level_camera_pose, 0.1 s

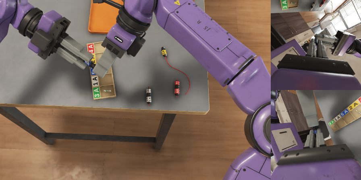R -78 612 290, -52 73 -45, 24 63 74, 11. L -117 605 309, 81 31 -49, 55 -70 45, 11. Camera 769, 0 93 36, 100 0 0
R481653323448573455524563574011 L471651327581531451555430545011

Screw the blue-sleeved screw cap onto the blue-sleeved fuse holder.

R480654323443551435507581558000 L471651327582530450528405488000
